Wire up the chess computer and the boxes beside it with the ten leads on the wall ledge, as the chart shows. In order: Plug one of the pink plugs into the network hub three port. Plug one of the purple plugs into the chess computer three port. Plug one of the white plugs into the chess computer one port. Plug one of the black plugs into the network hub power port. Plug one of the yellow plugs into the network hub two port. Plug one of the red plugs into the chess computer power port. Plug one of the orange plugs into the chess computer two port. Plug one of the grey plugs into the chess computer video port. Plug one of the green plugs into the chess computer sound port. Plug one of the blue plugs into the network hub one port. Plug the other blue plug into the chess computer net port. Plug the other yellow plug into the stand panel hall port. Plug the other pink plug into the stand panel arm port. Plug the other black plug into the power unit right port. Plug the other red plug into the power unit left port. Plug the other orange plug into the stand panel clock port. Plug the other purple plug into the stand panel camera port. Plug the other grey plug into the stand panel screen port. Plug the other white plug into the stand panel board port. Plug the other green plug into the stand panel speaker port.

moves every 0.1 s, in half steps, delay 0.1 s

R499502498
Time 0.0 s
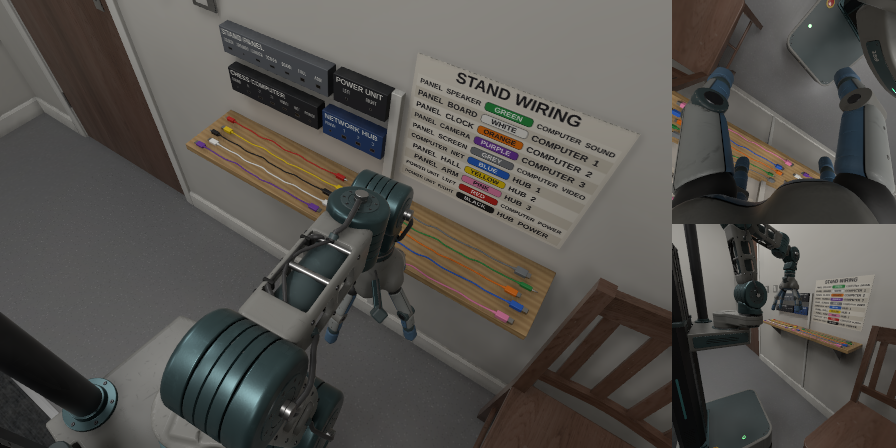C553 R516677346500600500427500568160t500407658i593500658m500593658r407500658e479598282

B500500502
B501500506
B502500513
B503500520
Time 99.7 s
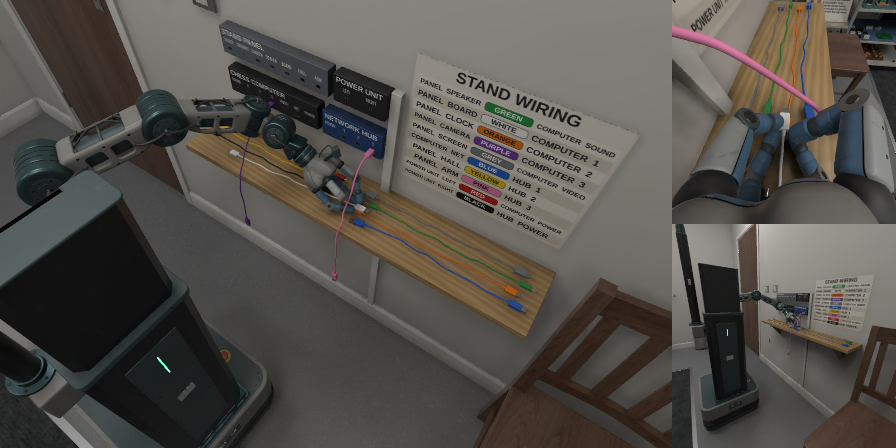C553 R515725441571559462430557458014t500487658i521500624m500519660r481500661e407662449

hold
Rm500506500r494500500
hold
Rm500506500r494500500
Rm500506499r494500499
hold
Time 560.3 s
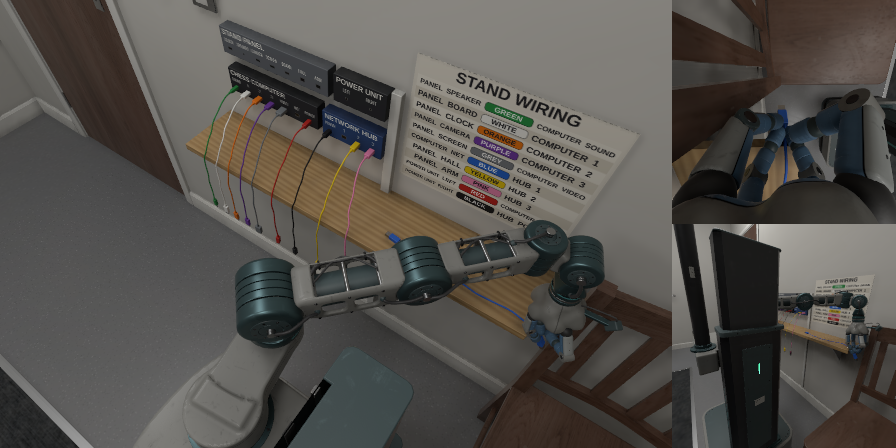C553 R615730351509599492401508487009t500486658i521500625m500514662r489500659e538668354

Rm500506500r494500500
Rm500506500r494500500
Rm500506500r494500500
Rm500506500r497500500
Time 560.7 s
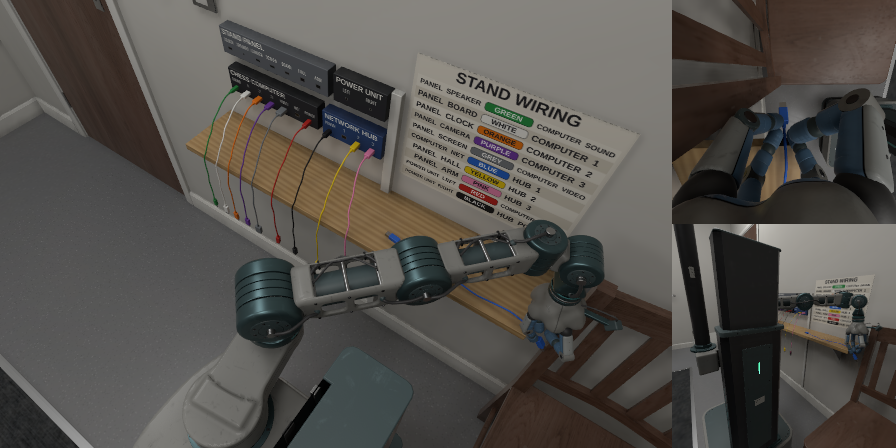C553 R615730351509599493401508487014t500486658i521500625m500519662r483500659e538668354

Rm500506500
Rm500506500
Rm500506500r501500499
Rm500506500
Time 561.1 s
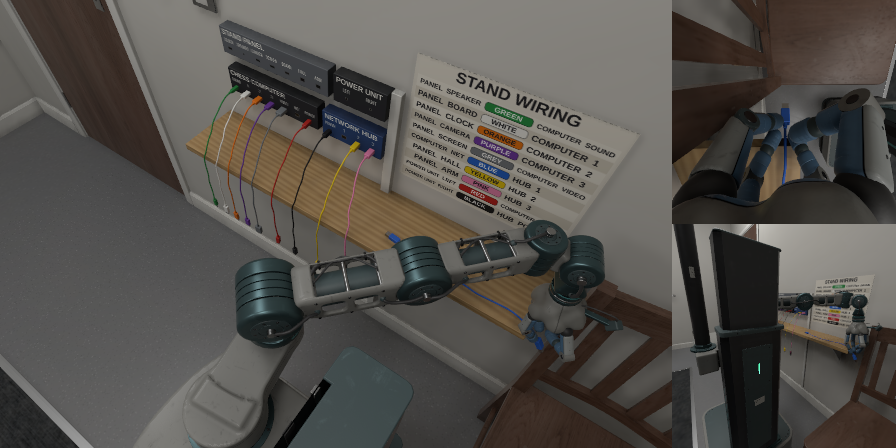C553 R615730351509599493401508487016t500486658i521500625m500521661r482500658e538668354

Rm500506500
Rm500505499
Rm500503499
Rm500499498
Rm500495497
Rm500492497
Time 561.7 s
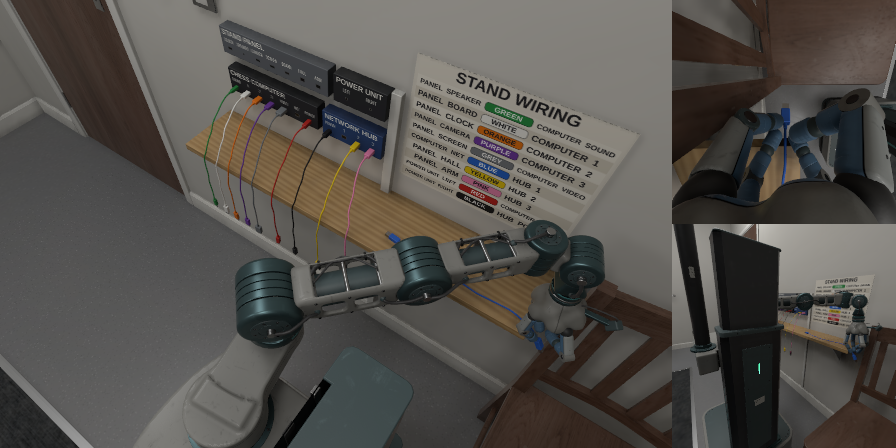C553 R615730351509599493401508487016t500486658i521500625m500521657r483500658e538668354

Rm500492499
Rm500498501
Rm500502502r499500500
hold
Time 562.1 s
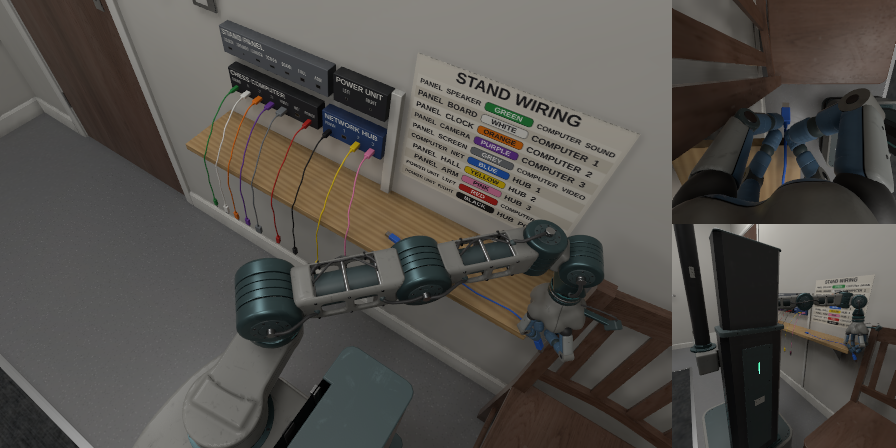C553 R615730351509599493401508487010t500486658i521500625m500515656r483500658e538668354

R502502499503500503500
R503504497508500509500
R506508495513502515500m500501500
R505510491516502523500
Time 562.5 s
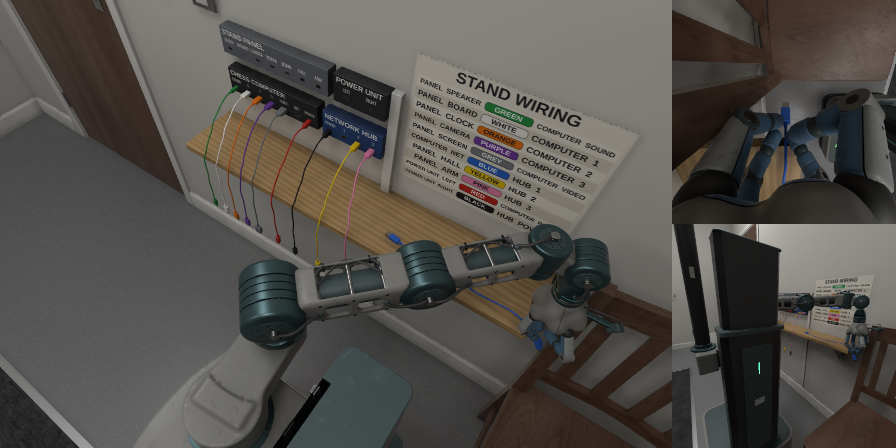C553 R615731351505600496401504487012t500486658i521500625m500517657r482500658e540670352

R505512491516502523500e570552459
R504512492514502517500e564528467
R500510497511502509500e539514472
R497508497e520510483
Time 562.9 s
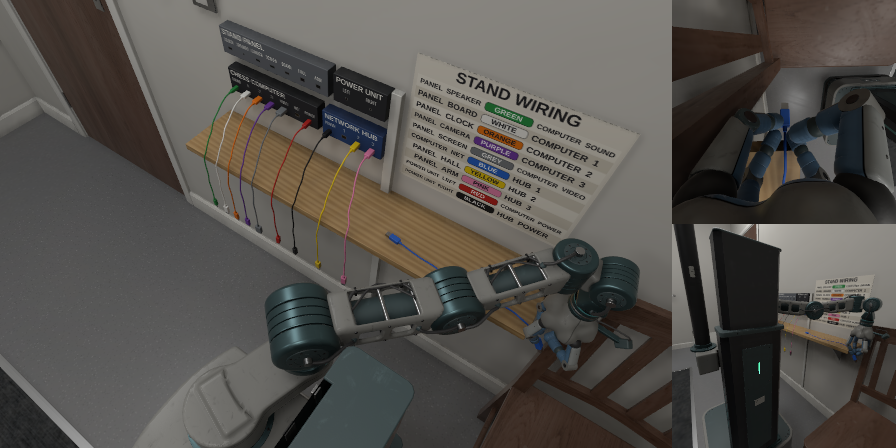C553 R616734350491599507401492489013t500486658i521500625m500518657r482500658e554679343

R499504498
R500506500
hold
hold
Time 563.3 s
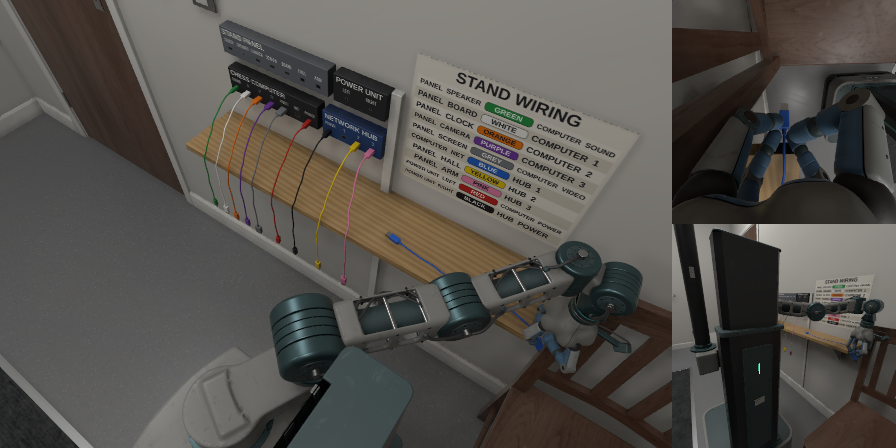C553 R615735350491599507401491489013t500486658i521500625m500518657r482500658e555680342

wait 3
R502502499
R502504499e508500491
hold
hold
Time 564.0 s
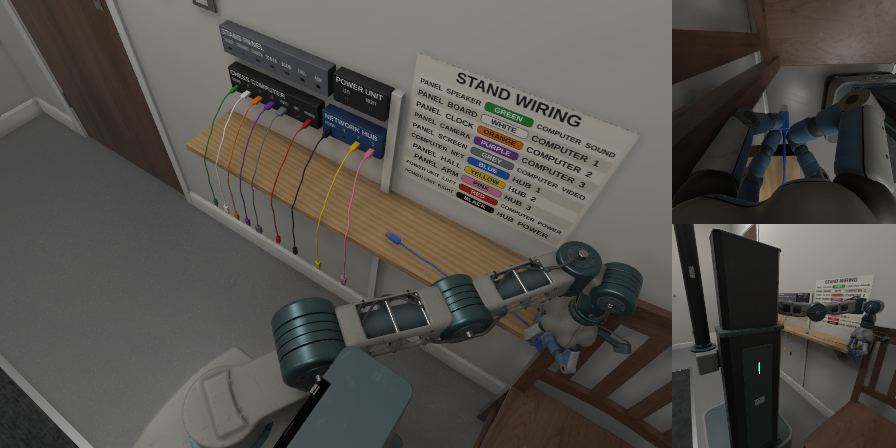C553 R616735349491599507401491489013t500486658i521500625m500518657r482500658e556680341

R498500501
hold
Rm500496500r504500500
Rm500494500r506500500
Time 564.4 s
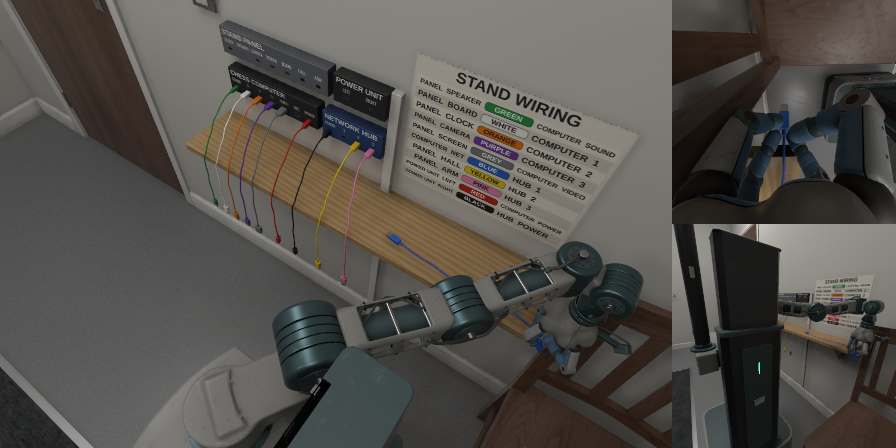C553 R616735350491599507401491489012t500486658i521500625m500517657r483500658e556680341

Rm500494500r506500500
Rm500494500r506500500
Rm500494500r507500499
Rm500493499r508500498
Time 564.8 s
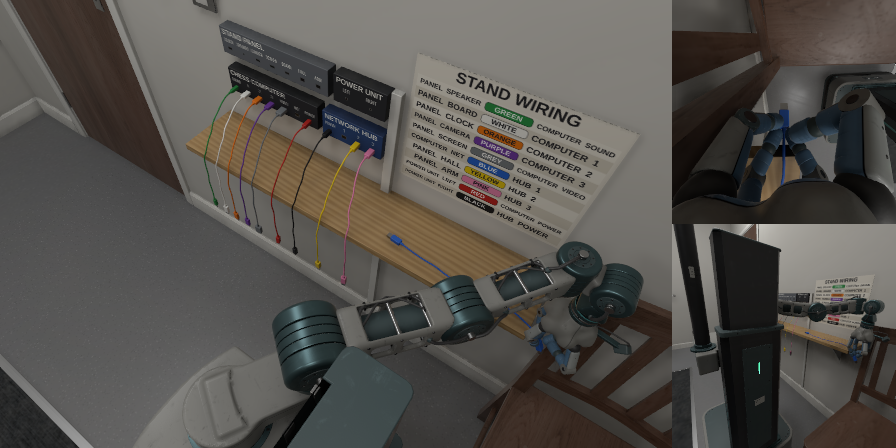C553 R616735350491599507401491489010t500486658i521500625m500515660r485500660e556680341

Rm500492497r508500497
hold
hold
hold
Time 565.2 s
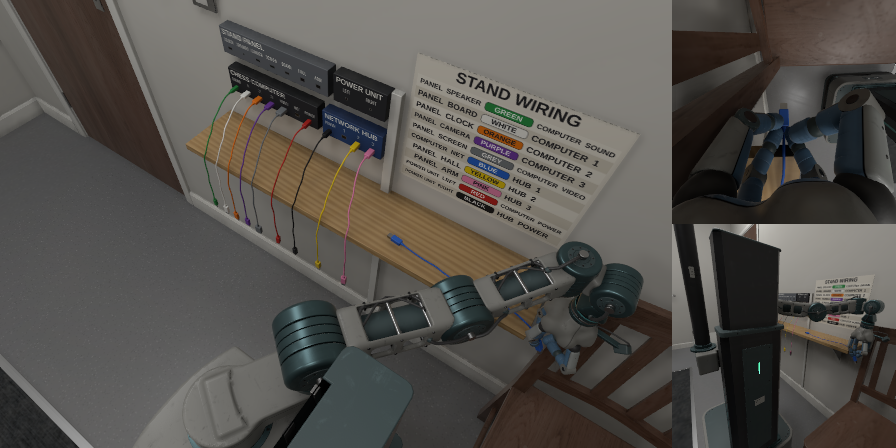C553 R616735350491599507401491489009t500486658i521500625m500514660r485500660e556680341

R500496503497500497500
R500490503492498491500
R495480504487498482500
R493472504482498476500
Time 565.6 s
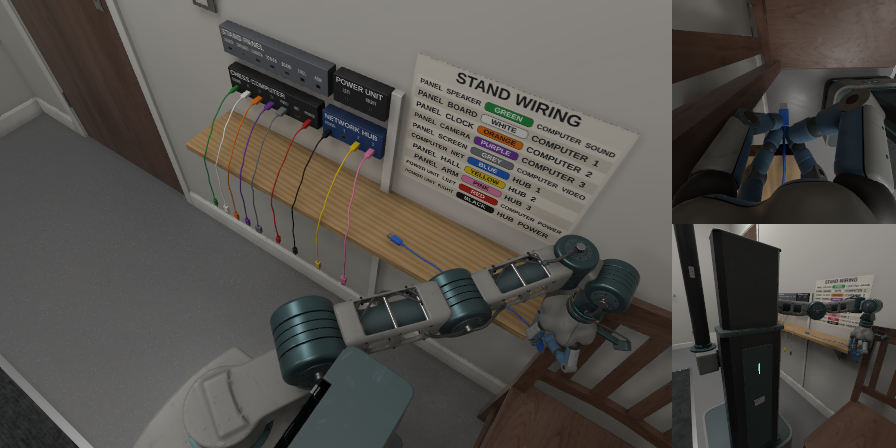C553 R616733350498600503401498489009t500486658i521500625m500514660r485500660e553677346

R491466505476498471500e453484568
R491462505470498468500e435492572
R488462507470498468500e416494568
R488464507472498466500e406498555
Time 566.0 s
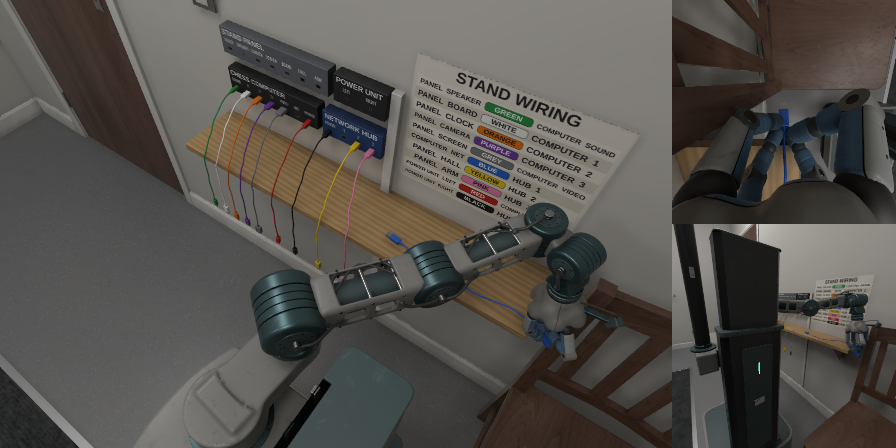C553 R615726351520597486403518486009t500486658i521500625m500514660r485500660e540676360

R488462507473496465500e404496547
R486458509472494463500e403496540
R486452512472492463500e401500531
R486444512475488464500e406496521
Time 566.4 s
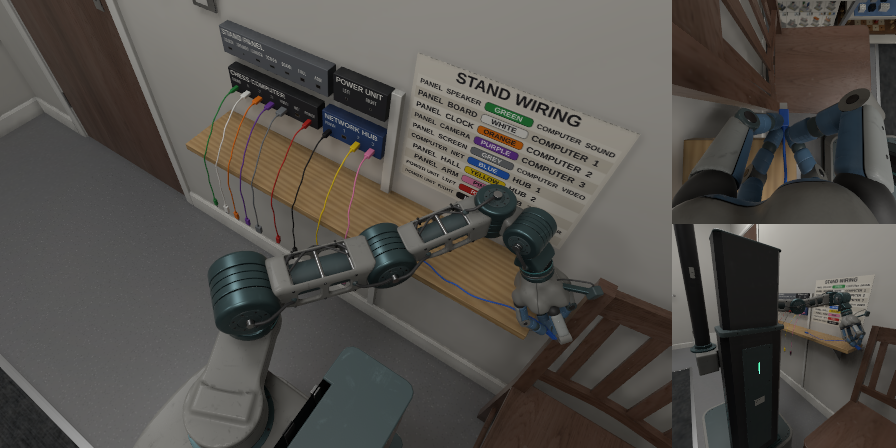C553 R613717352544584470411538476009t500486658i521500625m500514660r485500660e520676368

R488432507479482468500e414490507
R491416505483472473500
R491398505491464479500
R488384507494458484500
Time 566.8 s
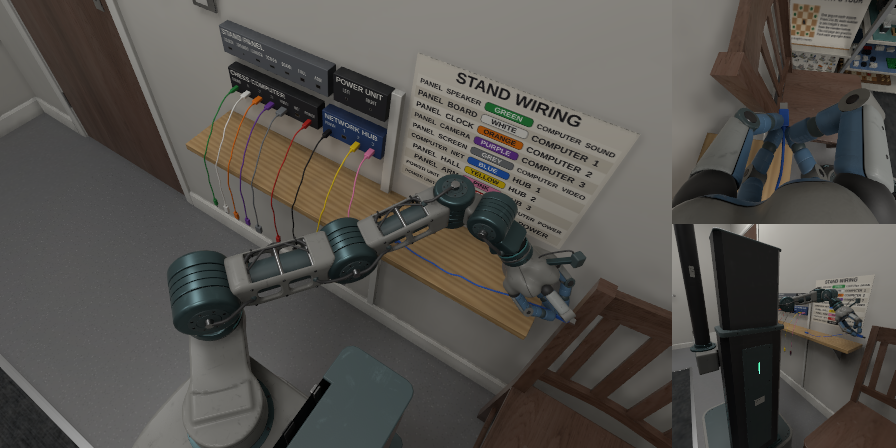C553 R611702354563571469424550458009t500486658i521500625m500514660r485500660e507674368

R480378514495456488500
R472384523498458491500e423396439
R460390533501458492500e421390436
R445394543501458492500e427426447
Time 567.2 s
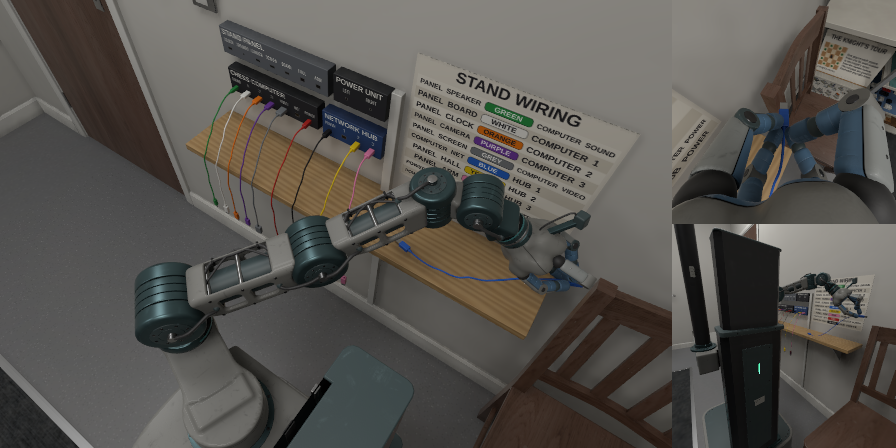C553 R606674359576564492448554434009t500486658i521500625m500514660r485500660e489654355

R440404553501460492500e436446454
R436410561502462493500e443458459
R431416561502462493500
R429424567502462493500
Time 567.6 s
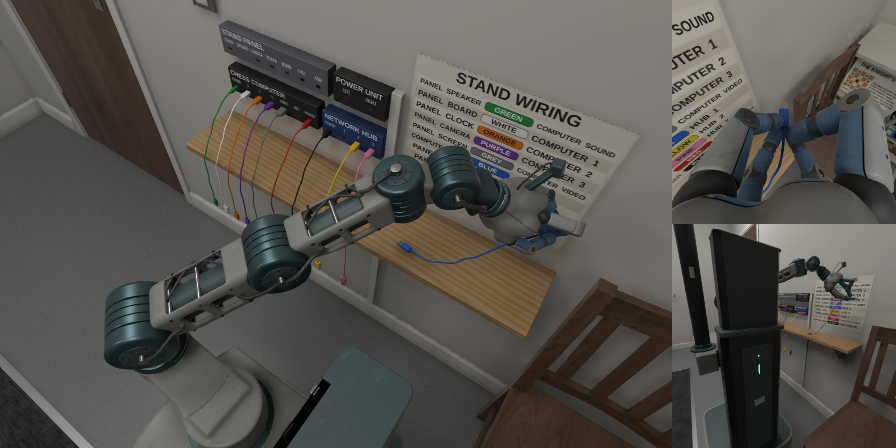C553 R592654372579559515472557422009t500486658i521500625m500514660r485500660e476644346

R429434567503464495500e448448465
R430442563503466495500e442420471
R429448565503468495500e444422479
R422452573506466495500e447434484
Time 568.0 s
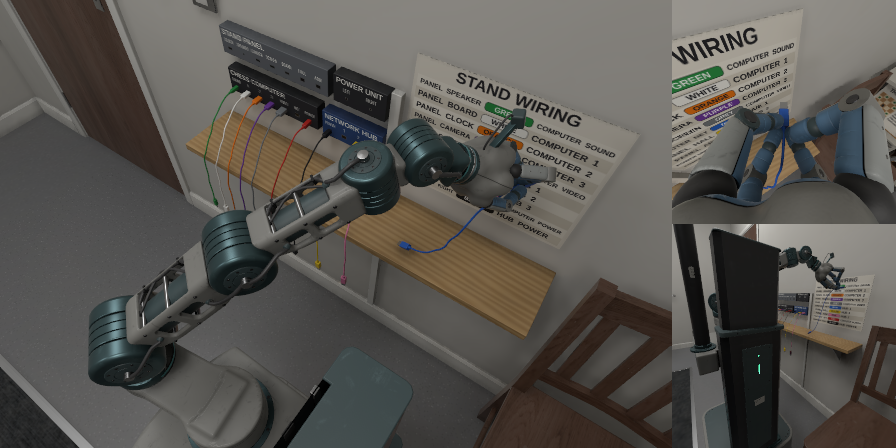C553 R577640386576555535495558419009t500486658i521500625m500514660r485500660e465631341

R418454579506464495500e451440491
R416460578506462495500e456444497
R419468578505464496500e460454505
R422478575505466496500e468464508
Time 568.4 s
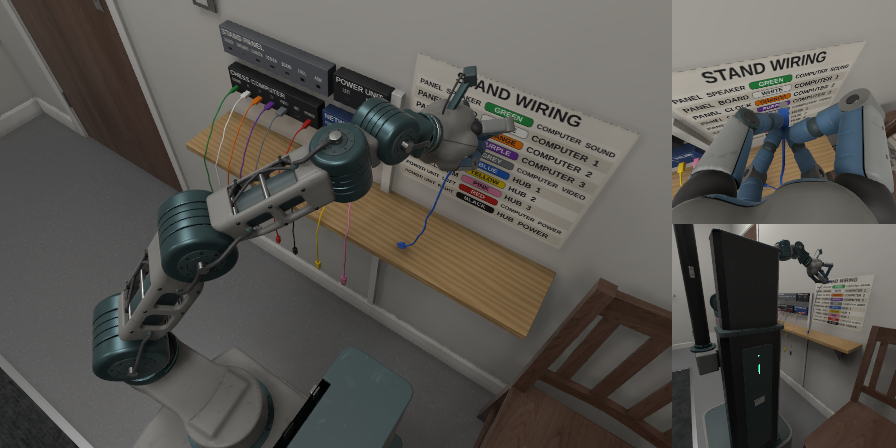C553 R559631404566550556519561423009t500486658i521500625m500514660r485500660e454619340

R430484569505468496500e476474509
R442490556506472498500e488480510
R458494543504478499500e493486511
R470498530503484500500e499492508
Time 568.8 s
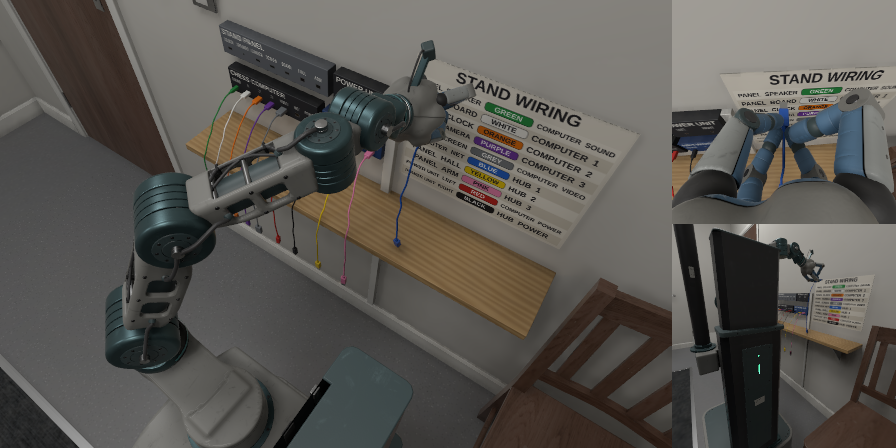C553 R546629417555546569535563430009t500486658i521500625m500514660r485500660e450615342

R483492517502490499500e501494507
R491476505e505492509
R493464495500498500500
R489468483
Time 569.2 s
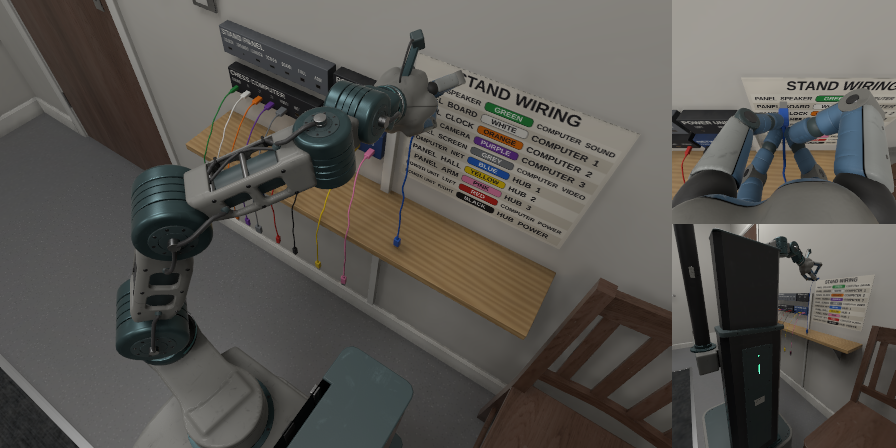C553 R543625419553545572539563432009t500486658i521500625m500514660r485500660e449614343

R483476473
R476488465
R472496461e466486487
R468500462e460484492
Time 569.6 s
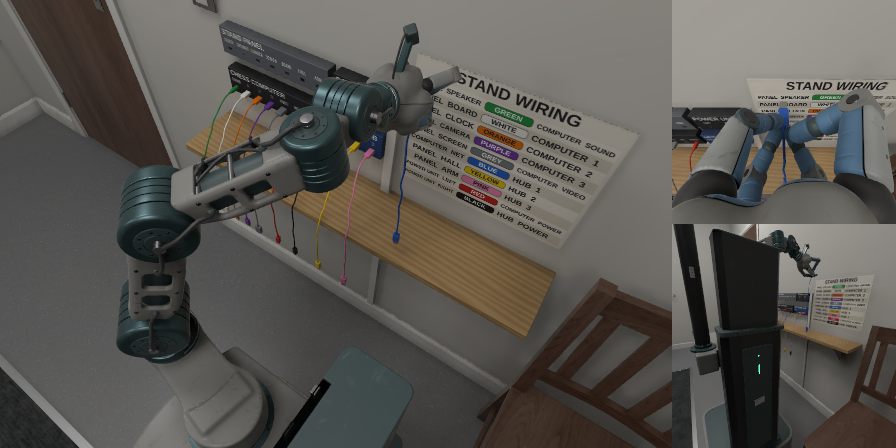C553 R539621413552545572539563433009t500486658i521500625m500514660r485500660e447612341

R459500469e452486496
R439500480e436488496
R420500494e420492489
R404500507
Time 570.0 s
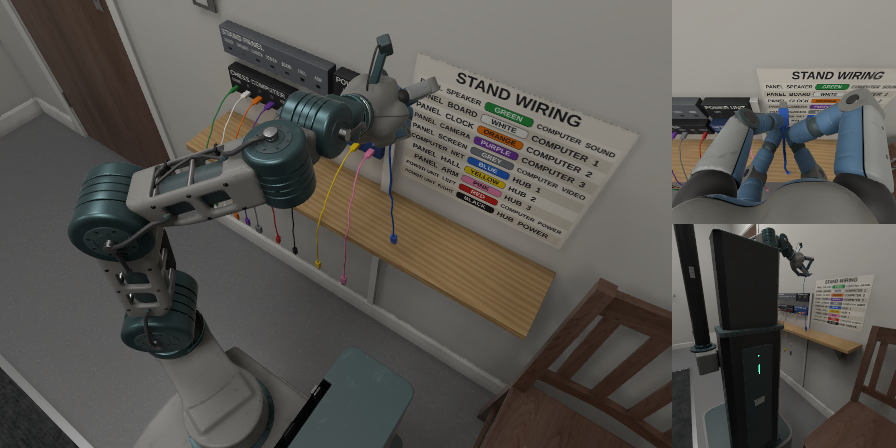C553 R526621407552545572539563433009t500486658i521500625m500514660r485500660e430609339

R397506513
R396516519498500501500
R400532526497500503500
R410556539
